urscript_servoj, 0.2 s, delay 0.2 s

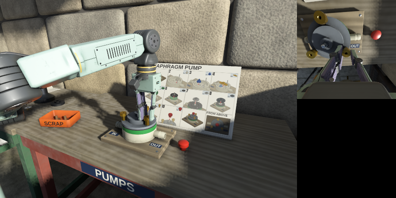R joints 110 112 -78 94 -67 99 169, 480 -432 125, 0 0 -100, -2 -100 0, 22. Torso joints 559. Base. Camera 8 -710 372, 82 47 -33, 49 -87 -1
servoj([1.9278, 1.9497, -1.3643, 1.6368, -1.1776, 1.7350, 2.9418])
rq_move(207)
set_torso([0.559])
set_base([0.000, 0.000, 0.0000])

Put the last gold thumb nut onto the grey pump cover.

servoj([1.9272, 1.9437, -1.3580, 1.6406, -1.1834, 1.7399, 2.8835])
rq_move(175)
